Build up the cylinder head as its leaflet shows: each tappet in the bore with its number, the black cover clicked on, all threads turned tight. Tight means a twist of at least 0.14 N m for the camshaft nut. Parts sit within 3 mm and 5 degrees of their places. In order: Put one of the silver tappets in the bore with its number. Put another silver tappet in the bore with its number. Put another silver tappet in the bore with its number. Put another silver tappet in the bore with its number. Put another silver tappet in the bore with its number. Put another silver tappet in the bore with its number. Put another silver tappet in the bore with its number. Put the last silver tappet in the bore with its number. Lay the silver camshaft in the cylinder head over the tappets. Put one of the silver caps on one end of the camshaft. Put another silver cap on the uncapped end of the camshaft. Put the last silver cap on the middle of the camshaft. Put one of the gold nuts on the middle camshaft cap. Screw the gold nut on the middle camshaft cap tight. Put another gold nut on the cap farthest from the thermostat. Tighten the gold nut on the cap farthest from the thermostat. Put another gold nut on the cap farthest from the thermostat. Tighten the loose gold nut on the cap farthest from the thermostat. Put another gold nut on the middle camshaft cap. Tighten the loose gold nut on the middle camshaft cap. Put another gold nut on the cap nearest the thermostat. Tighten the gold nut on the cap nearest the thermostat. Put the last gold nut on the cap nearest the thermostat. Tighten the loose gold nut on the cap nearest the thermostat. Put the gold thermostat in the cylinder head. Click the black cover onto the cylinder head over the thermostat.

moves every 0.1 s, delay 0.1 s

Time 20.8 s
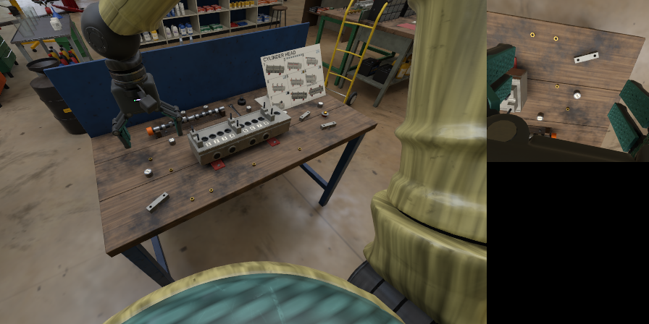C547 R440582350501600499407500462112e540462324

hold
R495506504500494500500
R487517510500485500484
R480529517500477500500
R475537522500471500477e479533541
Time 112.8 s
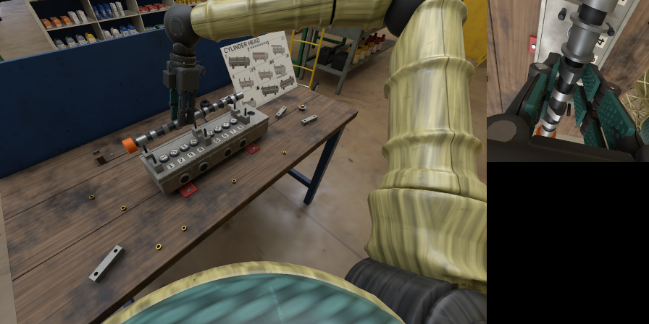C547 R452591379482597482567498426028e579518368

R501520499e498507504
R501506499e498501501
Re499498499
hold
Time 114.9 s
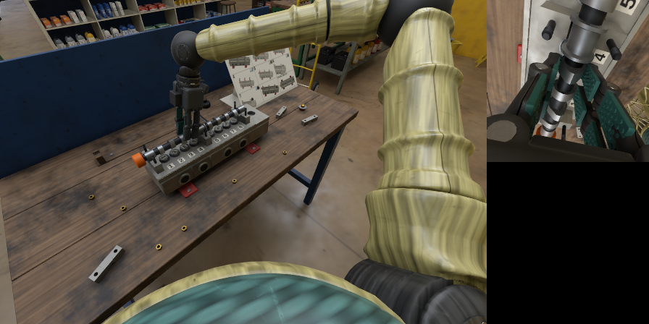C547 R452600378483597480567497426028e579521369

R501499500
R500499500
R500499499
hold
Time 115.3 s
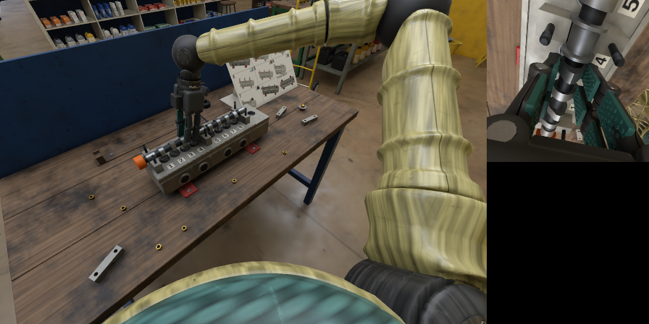C547 R452603378483597480568497426028e578522370

hold
R500500499500500500512
hold
hold
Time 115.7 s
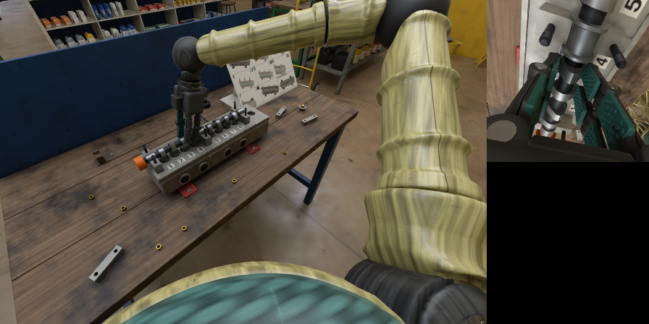C547 R452603379483597480568497427041e578522370

hold
R500498500
R500486499
R499474497500501500500
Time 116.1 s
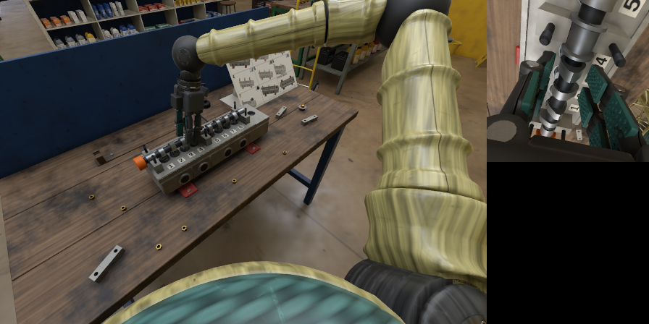C547 R452601378483597480568497426040e579521369

R493468485500505499500
R486469470500511497512
R479479456499516496500e482470489
R475490448499519496525e475470489
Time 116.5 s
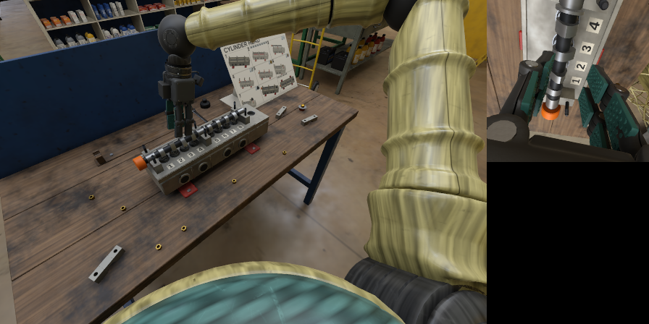C547 R448589370484597482558495419048e576513366

R474499446499520496500e468468488
R474502445500521496515e463466485
R475504444500520495500
R475504444500520495516
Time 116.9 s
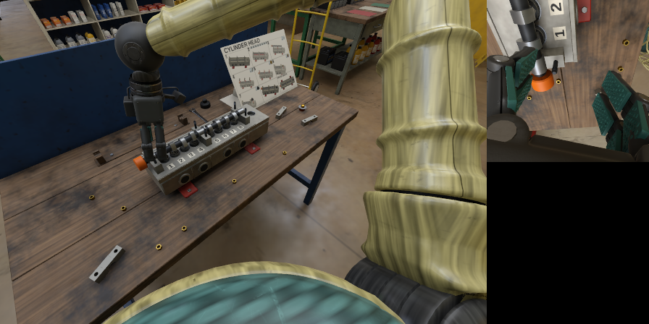C547 R437589346486598487531492405080e563499361

R474504445500520495500
R474504445501520495510e448465469
R475505445501520495500e446468465
R475507446502520496500e444469459
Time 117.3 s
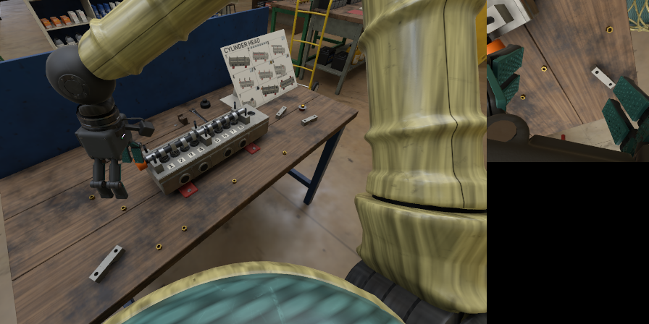C547 R426591322491599493499493400100e541482348

R475513447502519496500e442474456
R476521449502518495500e439481455
R479532456502516496500e438490459
R483541464501513497500
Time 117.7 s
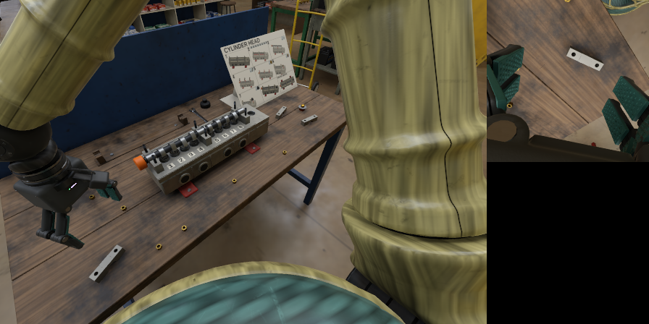C547 R416598299497600499471498404100e515470329

R489546476500508498500
R494545488500504499500
R498538495500502500500e470512493
R499528498e480510498
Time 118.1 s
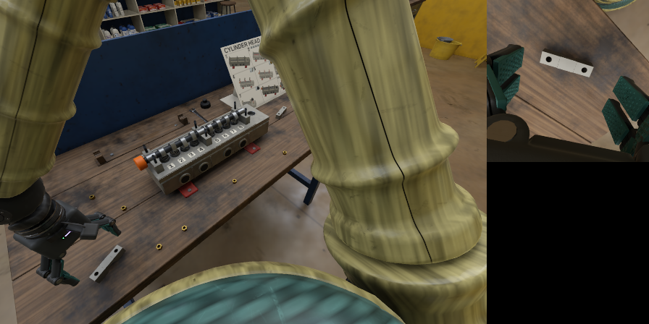C547 R412620290501600500459501409100e489473317

R500515500e490505499
Re498501499
hold
hold
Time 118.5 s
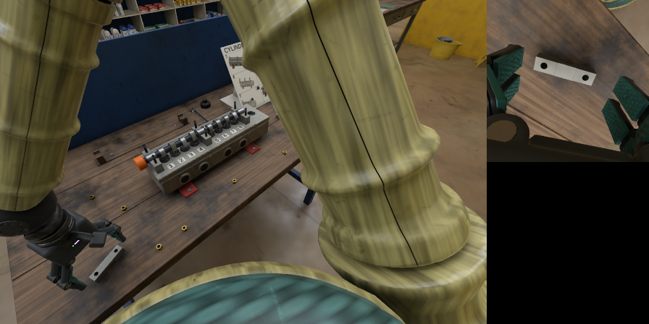C547 R412624290500600500459500409100e486474316

hold
hold
R500500500
R500501501
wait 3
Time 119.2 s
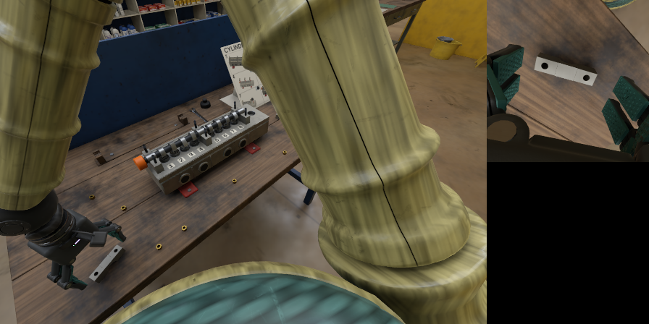C547 R412624290500600500460500409100e486474316

R499507500
R499515501
R498522502
R498523501e483511500
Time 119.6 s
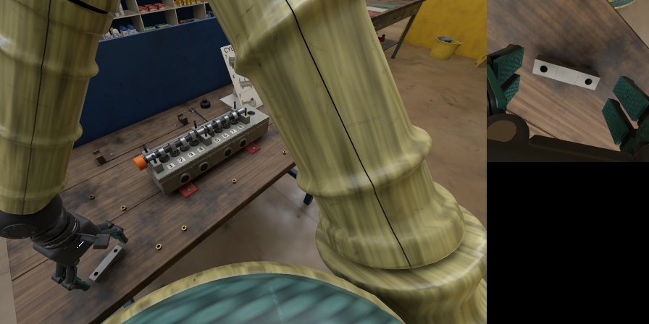C547 R411630291500600500459500409100e482477316

R500520501e486511503
R500514501500500501500e492509505
R500507500e496505503
R500502499e499501500
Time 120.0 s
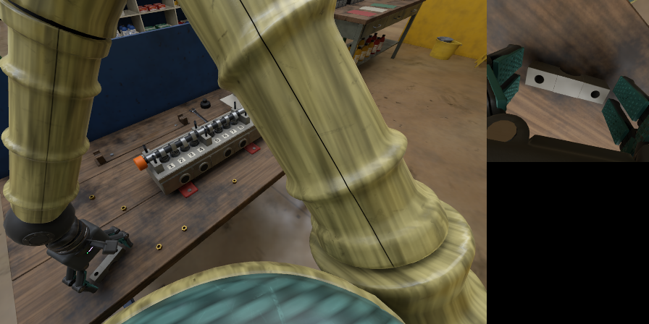C547 R411636291500600500459500409100e478481317

Re500500499
R500500500500500500479
hold
hold
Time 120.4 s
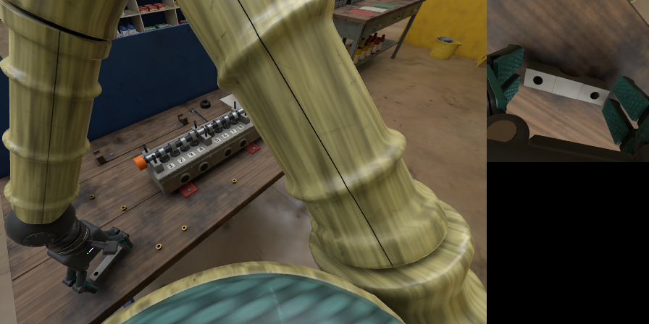C547 R411636291500600500459500409097e478481317

hold
hold
hold
R500490500500500500493
R500480500
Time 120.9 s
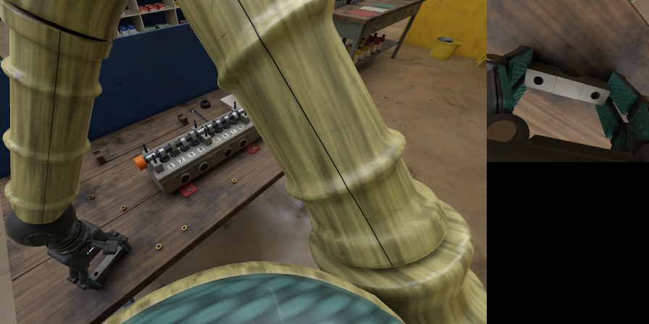C547 R411636291500600500459500409086e478481318

R501469503500499500500e524488508
R502461507500496500500e532488514
R505455517500491500500e543490523
R507453527500487500500e549495530
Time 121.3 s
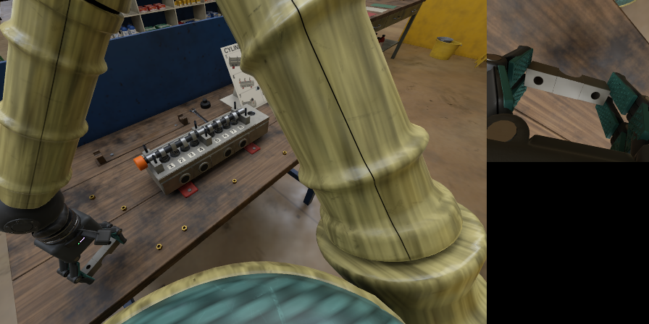C547 R411624293500600500462500408085e488476321

R510456537500482499500e552503536
R512462544500478499500e550510538
R512469550500475499500e548515540
R513474553501473499500e545519537
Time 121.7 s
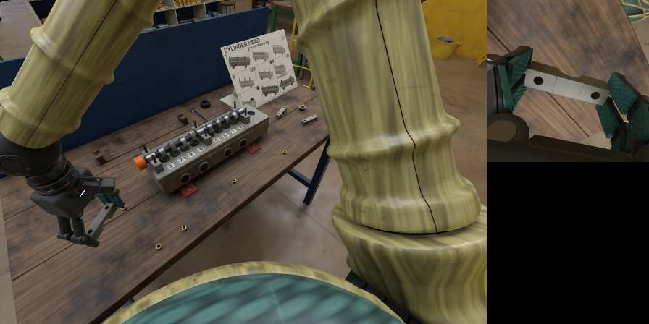C547 R415605307499600500487500401085e510476335

R514478554501472500500e543521534
R514479554501472500500e541522530
R514479555501472499500e537523527
R514483555501472499500e533524524
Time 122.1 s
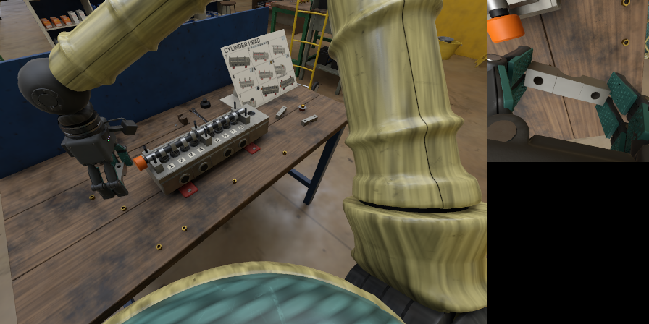C547 R421594331499600500529500404085e530486350

R513489551501475499500e527523521
R511496545501478500500
R506509529501485500500
R502518513501493499500
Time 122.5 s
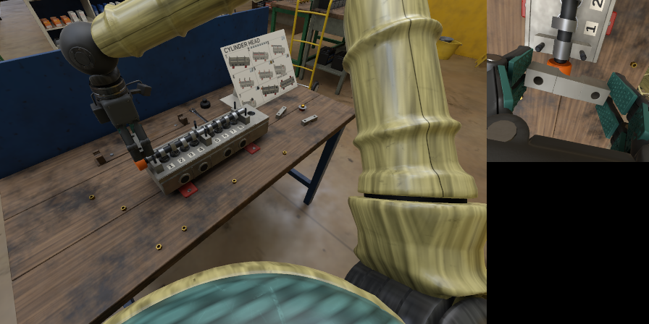C547 R427589354499600499565500424085e543498361

R500513503
R499504500
hold
hold
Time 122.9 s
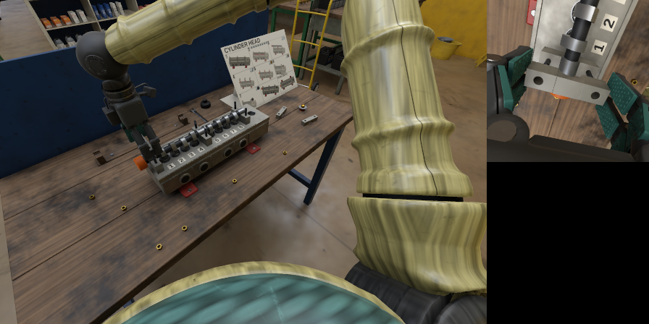C547 R428594356500600500567500426085e543498362

R500501500
R501502500
R502503500
R501504500
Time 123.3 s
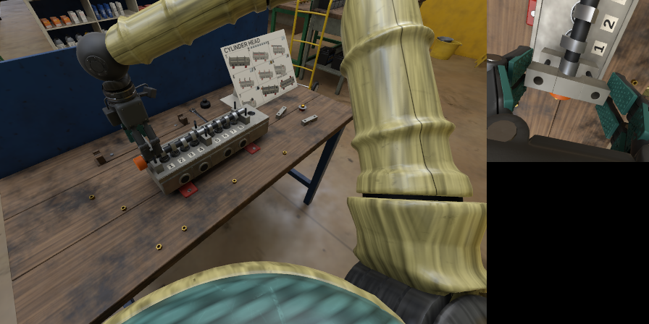C547 R428594356500600500567500426085e543499362

R500505500
R499505499
R500505499
R500505500
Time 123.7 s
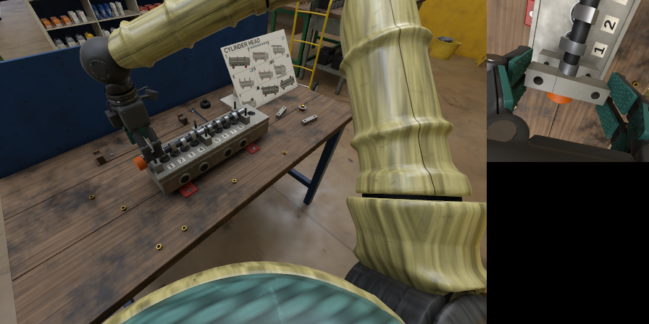C547 R428597356500600500567500426085e542499362

R500504500e501506504
R500504500500500500500e501506504
R500505500e500503502
R500505500e499501501
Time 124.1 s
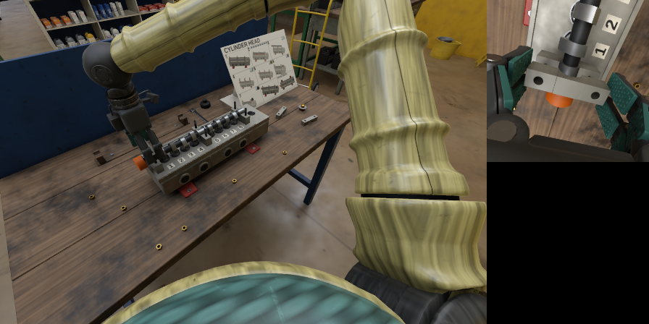C547 R428599356500600500568500426085e542501364

R500505500
R500505500
R500505500
R500504500
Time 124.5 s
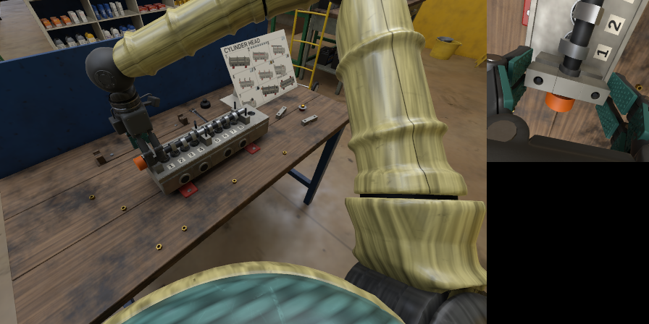C547 R428601356500600500568500426085e541502364

R500504499
R500505499
R500505500
hold
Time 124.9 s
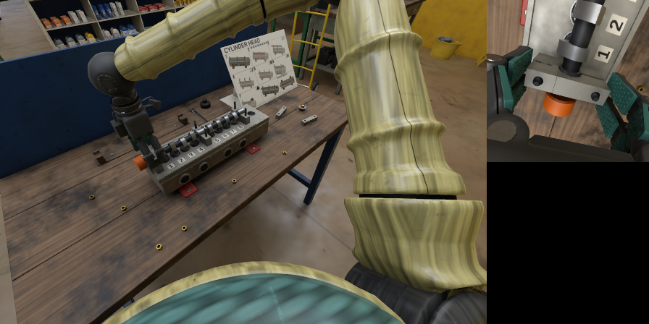C547 R428603356500600500567500426085e541502364

hold
R500501500500500500511
hold
hold
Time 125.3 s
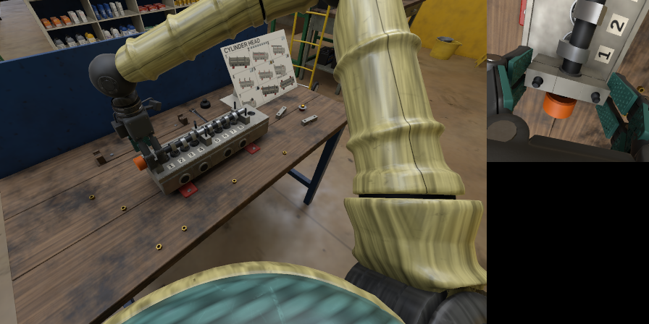C547 R428604356500600500567500426090e541503365

hold
R500497499
R500487500
R502476502
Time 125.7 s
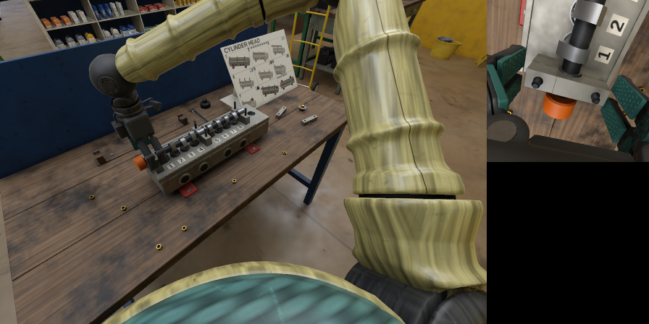C547 R428603356500600500567500426097e541503364

R512469510500504500500e520491494
R524470521500508500500e532493495
R535479532500511500500e540497497
R542490539500514500500e543501498
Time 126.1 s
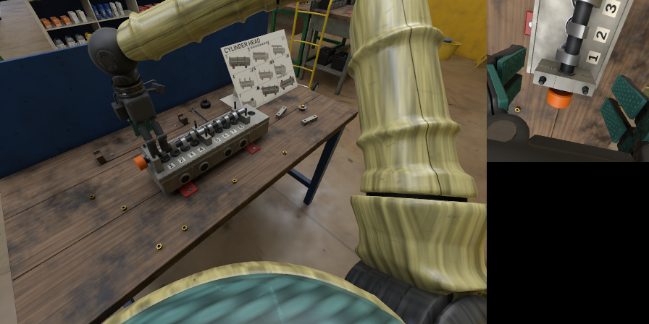C547 R433592361500600500563500422097e549499362

R544498541500515500500e543505498
R545501542500515500500e541507497
R545502542500514499500e538508497
R545503541500514499503e536509497
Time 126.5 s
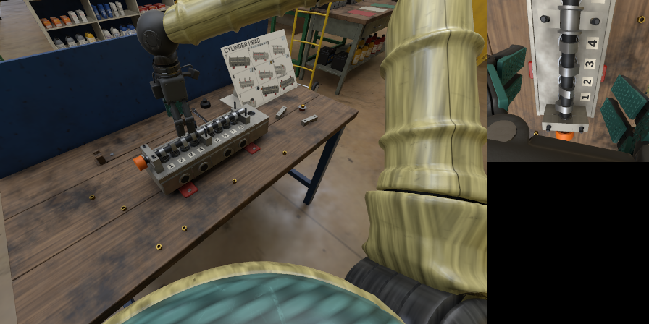C547 R452589378499600500545500411097e568501361

R544504540501515499503e534509496
R545504541501515499500e532509496
R545504542500515500500e530509495
R545504541500514500500e528510495
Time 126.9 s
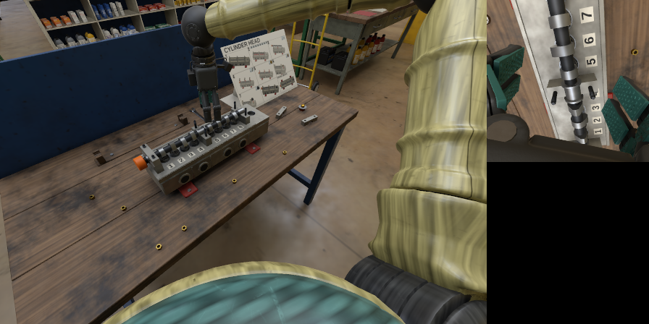C547 R472591397500600500524500403100e584505360

R544503541501514499500e525511496
R544503541501515499500e522510496
R544503541501515499500e520510496
R545503542501515499500e518510497
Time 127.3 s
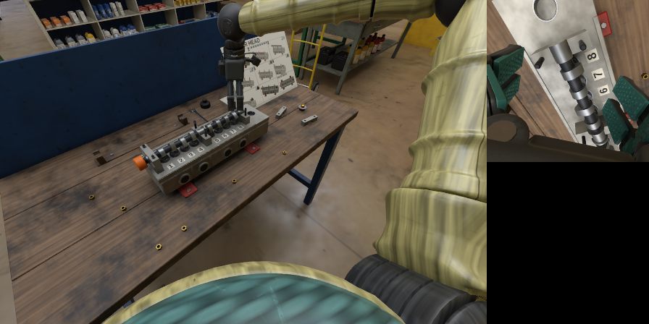C547 R494593417499600500499500400100e598511357

R545504542500515499500e515510498
R545504541500515500500e513510499
R543504540501514500500e511509499
R544504541501514499500e507509501
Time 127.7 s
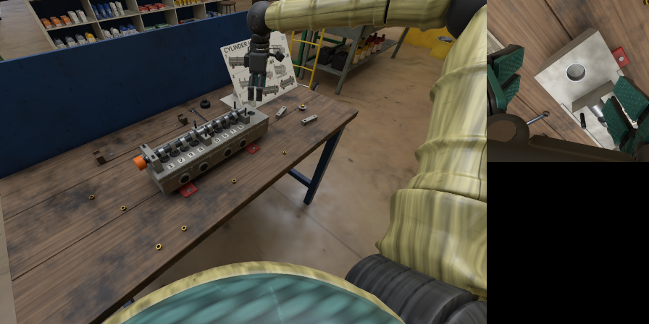C547 R512594433499600499479499402100e603515356

R543509541501514499500e504511503
R542516540501514499500e503513505
R537526535501513499500e501516508
R532536530501511499500e499519510
